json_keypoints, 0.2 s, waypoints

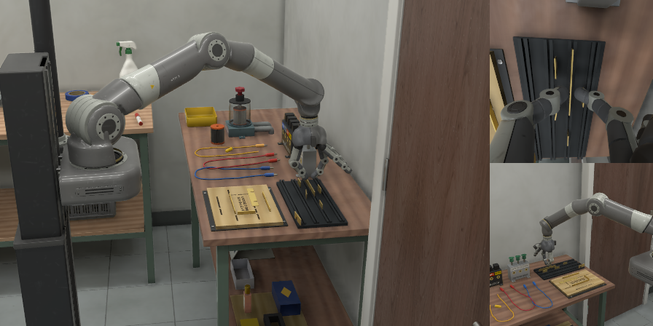R 732 292 54, 6 0 -100, 100 -5 6, 8, tips 0 -17 175, 30 124 157, 0 15 178, -30 124 157. Base. Camera 113 -1625 911, 19 91 -38, 98 -20 1
{"arm": {"points": [725.4, 292.5, 174.0, 718.1, 293.1, 53.4, 746.0, 291.7, 54.9], "thumb": [0.0, -16.6, 175.5], "index": [30.3, 124.2, 156.8], "middle": [0.0, 14.7, 178.1], "ring": [-30.3, 124.3, 157.3]}, "base": [0.0, 0.0, 0.000]}

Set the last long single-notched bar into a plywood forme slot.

{"arm": {"points": [725.4, 292.6, 168.8, 717.9, 293.3, 48.2, 746.4, 291.9, 49.8], "thumb": [0.0, -16.5, 175.5], "index": [30.3, 124.3, 156.7], "middle": [0.0, 15.0, 178.2], "ring": [-30.3, 124.1, 158.0]}, "base": [-0.1, 0.0, 0.000]}
